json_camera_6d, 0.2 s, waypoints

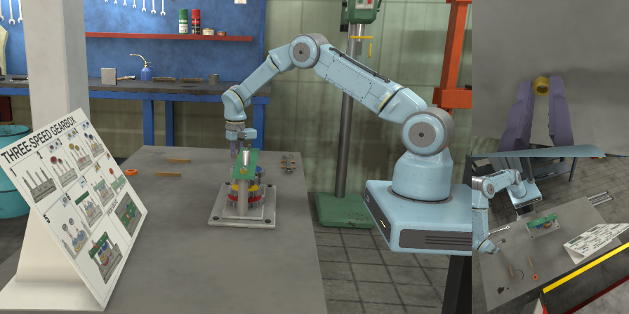R -5 -10 1635, -3 97 26, -90 9 -42, 16. Base. Camera 448, 2 -96 -26
{"arm": {"position": [-0.005, -0.010, 1.635], "rotation": [0.433, 0.243, -0.868, -0.901, 0.089, -0.424], "gripper": 0.016}, "base": [0.000, 0.000, 0.000]}

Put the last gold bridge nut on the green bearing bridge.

{"arm": {"position": [-0.004, -0.024, 1.610], "rotation": [0.605, 0.219, -0.765, -0.796, 0.138, -0.590], "gripper": 0.009}, "base": [0.000, 0.001, 0.000]}
